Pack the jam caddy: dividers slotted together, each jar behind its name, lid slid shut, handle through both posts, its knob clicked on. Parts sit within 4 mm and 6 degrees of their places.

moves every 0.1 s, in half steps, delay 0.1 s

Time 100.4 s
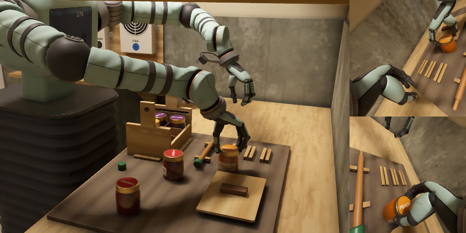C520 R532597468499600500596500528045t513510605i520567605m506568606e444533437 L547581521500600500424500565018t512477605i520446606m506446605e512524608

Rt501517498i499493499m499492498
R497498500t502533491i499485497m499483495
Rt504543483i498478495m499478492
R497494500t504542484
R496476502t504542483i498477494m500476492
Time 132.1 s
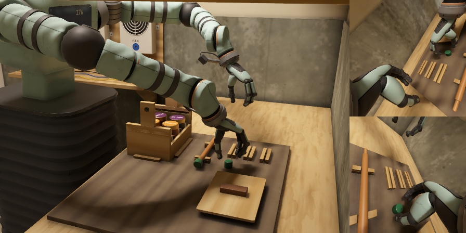C520 R534602474501600497595499531040t512513604i520565605m505565605e449527443 L547581520500600500424500565033t512484605i520438606m506438605e512522606

R490480455487468488500 L476536423500504500500
R488490442488468486500 L475546416501504499500
R489494438488468486500 L472546416500504500500
R488494440485468486500 L473546417499504499500
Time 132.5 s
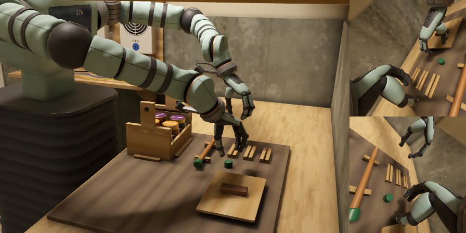C520 R533597465513599489584495553040t512513604i520565605m505565605e444527436 L543588504499600501426499567033t512484605i520438606m506438605e512529592

R488494440485468486500 L473546417499506499500
R488494440485468486500 L472546419
R488496440485468486500 L475544422499504499500
R491496439484468488500 L480534437
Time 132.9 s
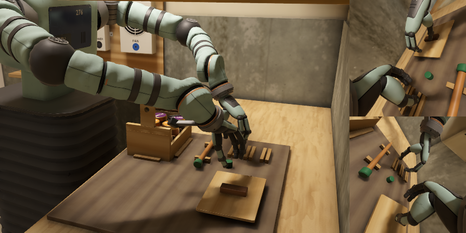C520 R532597451526595484568494573040t512513604i520565605m505565605e437534431 L537599486499600501428499570033t512484605i520438606m506438605e508537574

R491496439484468488500 L484524455499502499500
R491502448485470486500 L491512478499502499500
R492510459485470486500
R494518478488476489500
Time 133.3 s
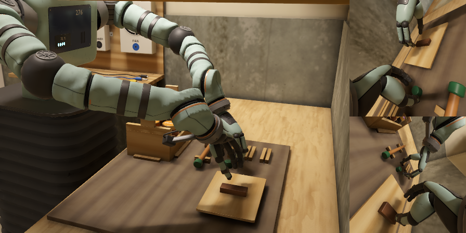C520 R530597438539590482548496587040t512513604i520565605m505565605e433540430 L534605475499600500430499571033t512484605i520438606m506438605e503541562

R497522494490482493500
R497512500
R497500503499498499500
R497496503
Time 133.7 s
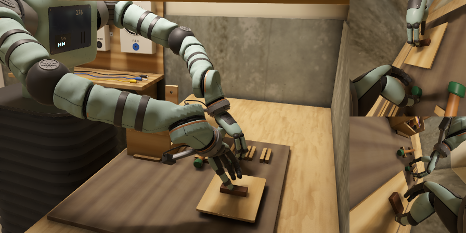C520 R530601434547587482536500593040t512513604i520565605m505565605e434544433 L534605475500600500430500571033t512484605i520438606m506438605e503541562

hold
hold
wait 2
R499494504
hold
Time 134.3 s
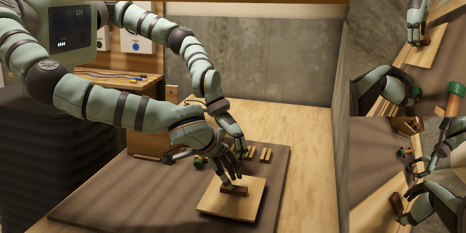C520 R530601434547586482536500593040t512513604i520565605m505565605e434544433 L534605475500600500430500571033t512484605i520438606m506438605e503541562

R497494503
hold
hold
R497506503499498501500t500506500i500495500m500495500 L499506501t500493500i500506500m499505500
R496516504 L499514501e494504489
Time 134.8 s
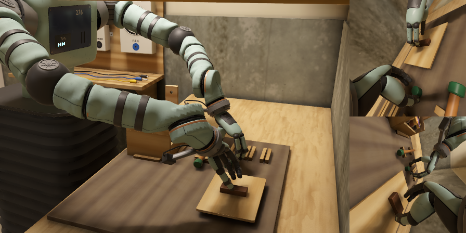C520 R530601434547587482535500594040t512513604i520565605m505565605e434544433 L534605475500600500430500571033t512484605i520438606m506438605e503541562

R496518504i500495500m500495500 L497518503i500506500m500505500e493504490
R497514503t500504500i500495500m500494500 L497514503t500494500i500506500m500505500
R497506503t500504500i500495500m500495500 L497508503i500506500m500505500
Rt500504500i500495500m500494500 Lt500495500i500506500m500505500
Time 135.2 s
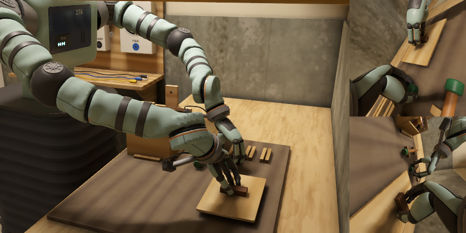C520 R530605435547587483535500594027t513519604i520559605m505558606e435546435 L534609475500600500430500571018t512476605i520445606m505444605e502542561

Rt500504500i500495500m500494500 Lt500498499i500502499m500501500
Rt500504500i500495500m500499500 Lt501492498i499504499m500502499
Rt500499500i500495500 Lt502486496i499506498m500504498
R499498499t500502500i500499500m500497499 Lt502483494i498508497m500506497
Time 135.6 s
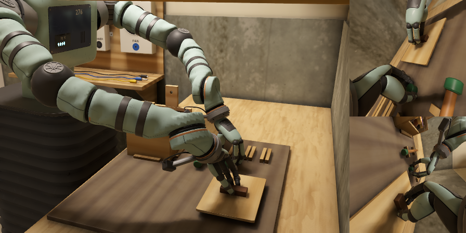C520 R530605435547587483535500594022t513521605i520555606m505555606e436546435 L534610475500600500430500571016t512475605i520447606m505446605e502542561

Rt501508498i500497499m500494498 L499496501t502484495
R497498500t501514496i499494498m500492497 Li498509497m500507497
Rt501517495i499492498m500492497
Ri499493498
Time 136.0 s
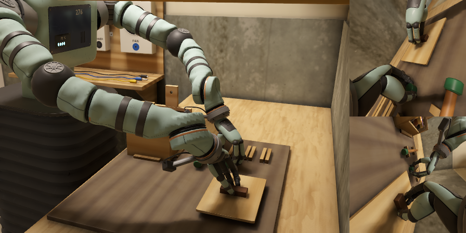C520 R530605435547587483535500594020t513522604i520554605m505554605e436546435 L534610475500600500430500571014t513473604i520447605m506446605e502542561

Ri499492498m499491497
hold
R497492503 L499492504
R497472503 L500472506
R499448501t501511497i499495498m500494498e497470480 L502450516
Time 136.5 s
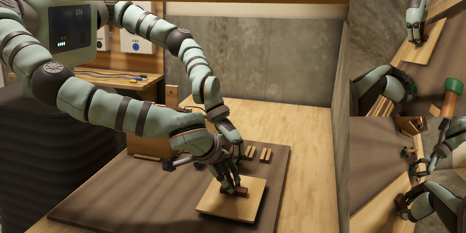C520 R530605435546587483535500594019t513522604i520554605m505553606e435546435 L534609475500600500430500571014t513473604i520447605m506446605e502542561

R496438502 L510444548500498500500
R494442503m501496498 L521446577500496500500
R499462504t500512497i499493498m500495498 L524450591500494500500
Rt500513497i499492498m500494498 L526452595500494500500
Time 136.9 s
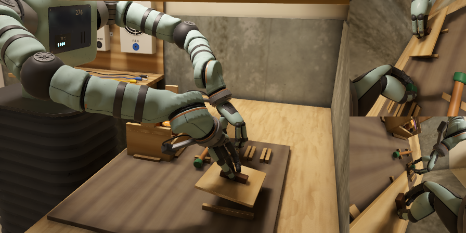C520 R530594434547587482535501594018t513523604i520555605m505552605e433539429 L537599484500600500429500570014t513473604i520447605m506446605e508537572

Rt501515496m500493497 L524452594e518462586
L524452591501496501500
L524452591501494501500
R496496502 L523454590
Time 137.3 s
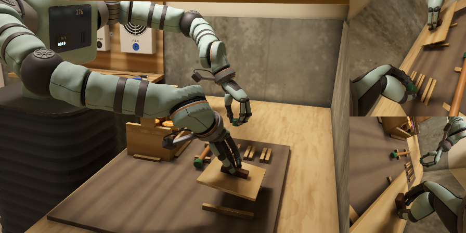C520 R530593435546587482535501594018t513523604i520555605m505553606e433538429 L542589504501600500426501567014t513473604i520447605m506446605e512529592

L519462573501496501500
L513472553
L507484528
L502494510
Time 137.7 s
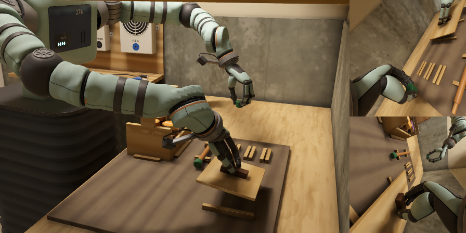C520 R530593435547587482535501594018t513523604i520555605m506553606e433538429 L547581520500600500424500565014t513473604i520447605m506446605e511523607

hold
hold
hold
hold
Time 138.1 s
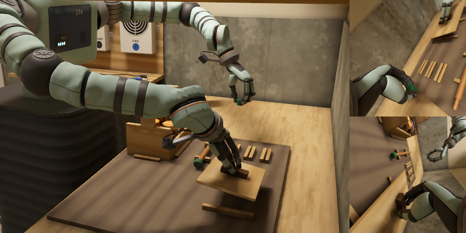C520 R530593435547587482535501594018t513523604i520555605m506553606e433538429 L547580521500600500424500565014t513473604i520447605m506446605e511522608

R496496502
hold
R497496500
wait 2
B499500501
B492495505
B479488512
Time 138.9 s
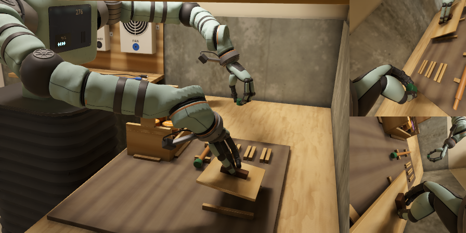C520 R530593435546587482535500594018t513523604i520554605m506553606e433538429 L547580521500600500424499565014t513473604i520447605m506446605e511522608

R489492500500500500500 B466481520
B460478524
B462478523
B469483518
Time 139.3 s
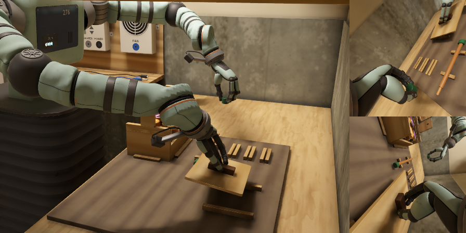C520 R521593441547587485530501596018t513523604i520555605m506553606e424538429 L533580528500600500421500561014t513473604i520447605m506446605e493522613

B483491510
hold
hold
hold
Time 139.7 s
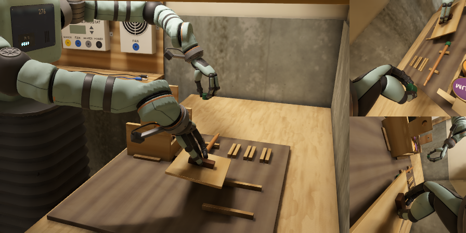C520 R513592444548587487526500597018t513523604i520555605m506553606e419539432 L523580532500600500419500558014t513473604i520447605m506446605e481523615

hold
hold
hold
hold
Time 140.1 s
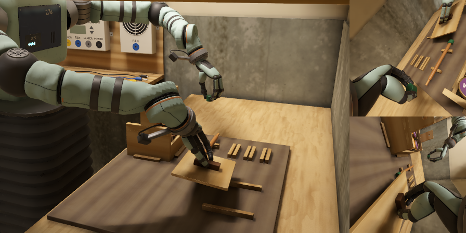C520 R515593444547587486526501597018t513523604i520555605m506553606e419538430 L525580532500600500419500558014t513473604i520447605m506446605e481522615

hold
hold
R499492501 L499496501499500501500
R494468500 L496490502493496504500
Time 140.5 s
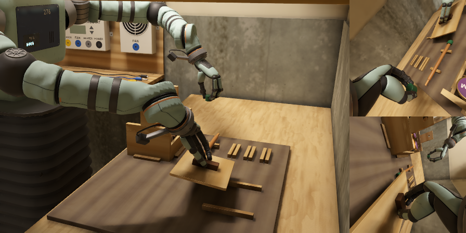C520 R515593444547587487526501597018t513523604i520555605m506553606e419538431 L525581532500600500419499558014t513473604i520447605m506446605e481522615

R493442502500500497500 L494484503486492509500
R494418503501500496500 L493484507481490515500
R497402500503502497500 L493484510477488519500
R499394501 L489490512472488521500
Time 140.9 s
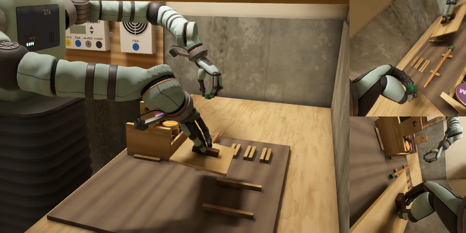C520 R515582444549586487526500596018t513523604i520555605m506553606e417533427 L524578532493599491416499554014t513473604i520447605m506446605e480522618

R496394504501502499500e497444486 L485494513472488521500t501485495i499508498m499508497
R488400516501502496500e491446483 L479496513475488521500
R474408531503500494500e481454479 L479496513475486521500
R456436552503500494500 L479498513472486521500
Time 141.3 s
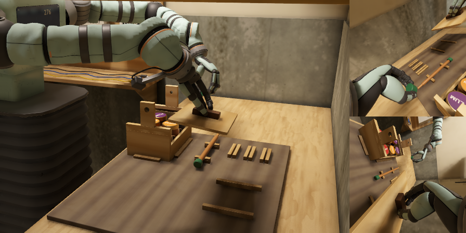C520 R514560446550585487528498596018t513523604i520555605m506553606e415521423 L521577534479593470412495546014t512473604i520448606m505446605e477524625

R441468571503502497500 L478500512472488521500
R436488580503502497500 L478500515474488519500
R436502583503500497500 L478498515472486521500
R435506584503500497500 L479500513474486522500
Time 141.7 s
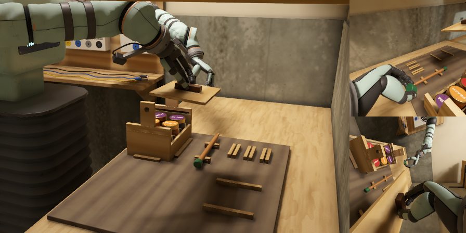C520 R503551460553584487529496595018t513523604i520555605m506553606e407515417 L516577536470581450408490539014t512473604i520448606m505446605e473526632

R435508584503500497500 L478500512475488521500
R435508584503500497500 L476502511474488522500
R436506583 L478500512472488521500
R435506584501500499500 L476500514474488519500
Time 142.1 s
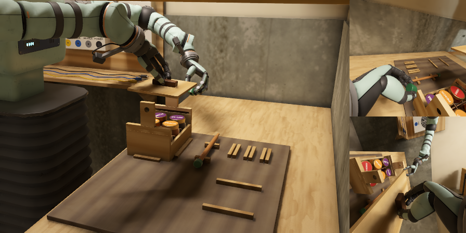C520 R489553478555582488530494595018t513523604i520554605m506553606e403512415 L511577538464563432407481532014t512473604i520448606m505446605e468529638

R435506584503502497500 L476500511475486521500
R435506581 L476502511474486522500
R435506581503500497500 L476500511472488521500
R436506583503500497500 L476500511472488521500
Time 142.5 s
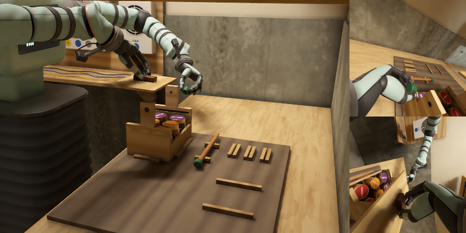C520 R475555496557581488531493595018t513523604i520554605m506553606e407515417 L507577541463542417408472527014t512473604i520448606m505446605e463533643

R436508583 L476500511474486519500
R437518578501502499500 L476500511474486519500
R440532573503502497500 L476500508475488521500
R452556557504502496500 L480500506479490516500
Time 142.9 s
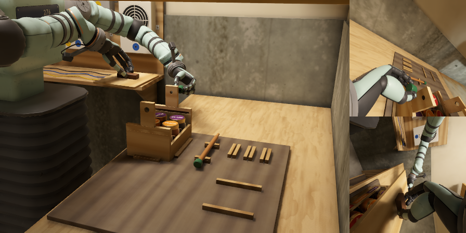C520 R462558514559580488531491594018t513523604i520554605m506553606e417524425 L502577543467519407410464524014t512473604i520448606m505446605e454543648

R469580536 L485500505485492510500
R482592516501500496500 L490498502492496506500
R492594503501500496500e463576507
R494578497e466554504
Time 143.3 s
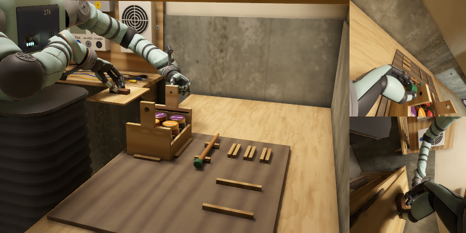C520 R455574524561578489532488594018t513523604i520555605m506553606e419544433 L500577545472505404412458524014t512473604i520448606m505446605e448550649

R496554499501500499500e476536502
R497528500e487516499
Re497504500
hold
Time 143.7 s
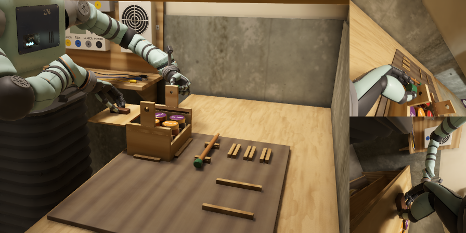C520 R455588524562578490532487594018t513523604i520555605m506553606e413553433 L500577544472505404412458524014t512473604i520448606m505446605e448550649

hold
hold
hold
Rt503514496i499492497m499493497
R496498499500502500500 L497498497
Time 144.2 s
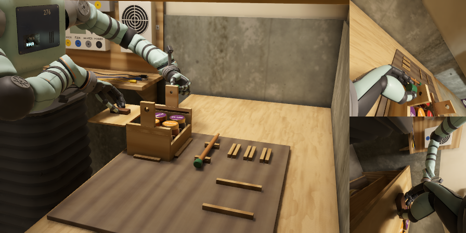C520 R455588524562578490532487594018t513523604i520555605m506553606e413553433 L500577544472505404412458524014t512473604i520448606m505446605e448550649

R497498497 L494498495
hold
hold
hold
R508500494497498497500t500515496
